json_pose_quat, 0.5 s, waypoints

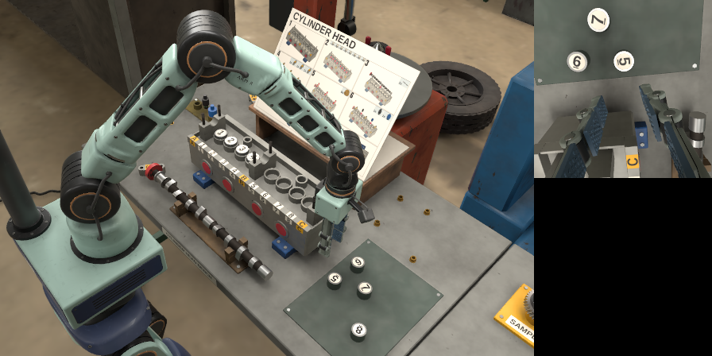R 440 -268 148, 0 1 -100, -98 -19 0, 44. Base. Camera -175 -737 1120, 47 53 -71, 75 -66 0
{"arm": {"position": [0.440, -0.268, 0.148], "rotation": [0.002, -0.773, 0.635, 0.005], "gripper": 0.044}, "base": [0.000, 0.000, 0.000]}

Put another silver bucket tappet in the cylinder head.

{"arm": {"position": [0.436, -0.298, 0.062], "rotation": [0.002, -0.773, 0.635, -0.001]}}
